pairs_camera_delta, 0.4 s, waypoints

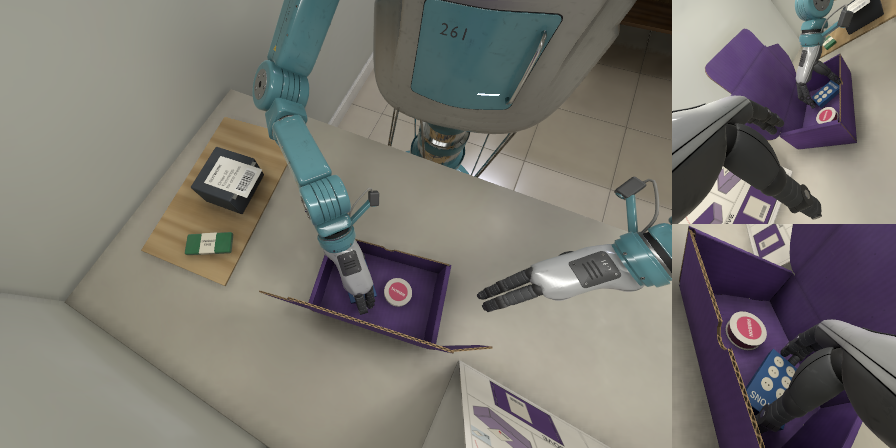R 49 122 626, 11 38 92, 29 87 -40, 82, tips 14 -6 125, 21 95 127, 4 87 126. L 286 99 472, -7 41 91, 95 -24 18, 96, tips 15 12 123, 21 -106 124, 4 -106 126. Base. Camera 657, -10 -37 -93

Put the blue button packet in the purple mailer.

R: position x=-5 y=-20 z=-48 grip=+8 thumb thumb_x=+0 thumb_y=-4 thumb_z=-1 index index_x=+0 index_y=+6 index_z=-1 middle middle_x=+0 middle_y=+8 middle_z=+0 | L: position x=+0 y=+0 z=+0 thumb thumb_x=+0 thumb_y=+0 thumb_z=+0 index index_x=+0 index_y=+0 index_z=+0 middle middle_x=+0 middle_y=+0 middle_z=+0
